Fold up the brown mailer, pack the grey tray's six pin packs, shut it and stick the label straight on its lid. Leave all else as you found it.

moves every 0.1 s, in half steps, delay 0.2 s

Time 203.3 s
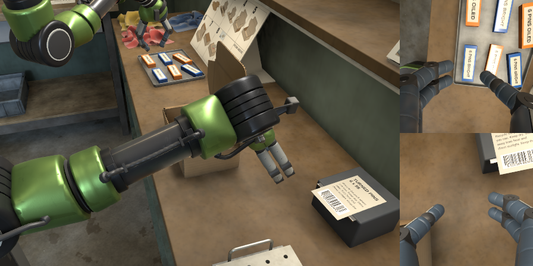C536 R536608373546586521528508404060t500461645i512537646m488538646e436570311 L462607519493599513592502539036t500527645i512475646m488474646e412569430

hold
hold
hold
hold
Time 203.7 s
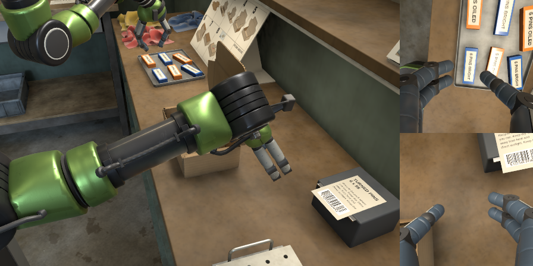C536 R535608374546586520528507404060t500461645i512537646m488538646e436570312 L461607520493599512592502539036t500527645i512475646m488474646e412569430

hold
hold
hold
hold
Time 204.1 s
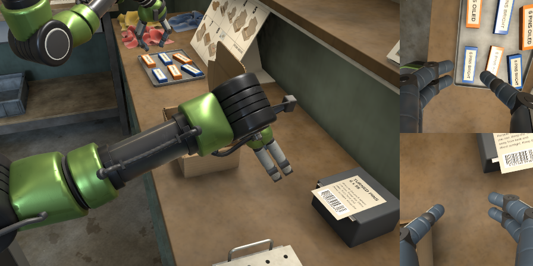C536 R535607374546586520528507404060t500461645i512537646m488538646e436570311 L461607520493599513592502539036t500527645i512475646m488474646e412569430

hold
L499526496499500502500
L500556494
L500580494
